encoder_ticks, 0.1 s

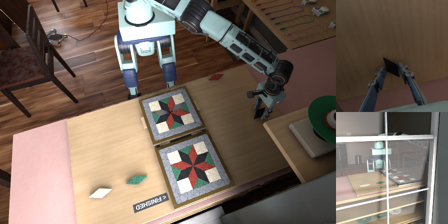R joints -31 81 34 38 -31 63 -51, 541 487 38, -2 12 -99, -98 -20 0, 44. Torso joints 385. Base. Camera 960 16 870, -51 5 -86, 16 99 -4
1697,2975,2436,2477,1694,2764,1463,44,385,0,0,2048

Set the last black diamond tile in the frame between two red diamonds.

1697,2976,2436,2477,1694,2764,1463,26,385,0,0,2048
